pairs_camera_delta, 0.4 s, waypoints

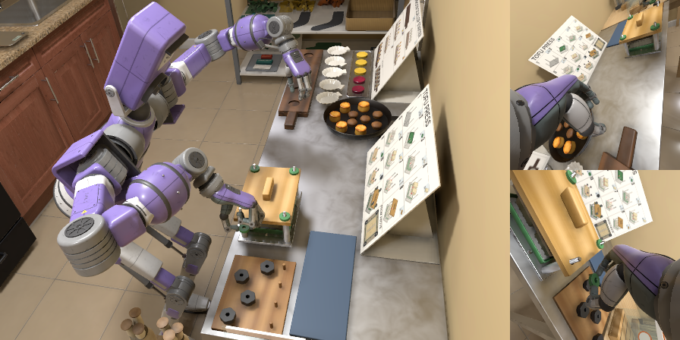R -25 155 1105, 13 95 28, 99 -15 3, 13, tips 17 27 106, 17 66 108, 6 44 67, -10 42 60. L 143 -261 1488, 11 76 64, -52 -51 68, 42, tips 15 -18 125, 23 -76 125, 6 -75 126, -10 -40 66. Base. Camera 936, -10 -75 -65

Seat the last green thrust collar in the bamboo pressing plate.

R: position x=-14 y=-52 z=+29 rotation rx=+1.1 ry=+10.9 rz=+9.1 grip=-13 thumb thumb_x=+0 thumb_y=+3 thumb_z=-1 index index_x=+1 index_y=-4 index_z=-2 middle middle_x=+0 middle_y=+0 middle_z=-1 ring ring_x=+0 ring_y=+1 ring_z=-2 | L: position x=-1 y=+0 z=-1 rotation rx=+0.2 ry=+0.4 rz=+0.4 grip=+1 thumb thumb_x=+0 thumb_y=+0 thumb_z=+0 index index_x=+0 index_y=+0 index_z=+0 ring ring_x=+0 ring_y=+0 ring_z=-1 | base forward=+0 left=+1 turn_left=+0.0
